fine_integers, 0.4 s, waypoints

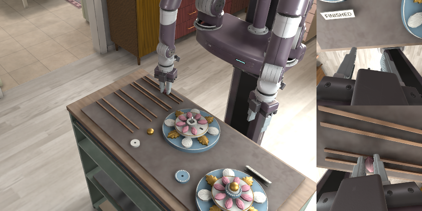R 318 -194 906, -1 0 -100, 38 -93 0, 21. L 316 284 1034, 0 0 -100, -27 -96 0, 54. Base. Camera 1132 648 1834, -51 -56 -66, -74 67 0
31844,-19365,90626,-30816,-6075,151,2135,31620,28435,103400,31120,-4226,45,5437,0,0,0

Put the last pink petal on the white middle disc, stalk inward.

32508,-16753,94841,-30253,-8392,133,1654,31611,28430,103406,31116,-4225,51,5437,-16,13,0
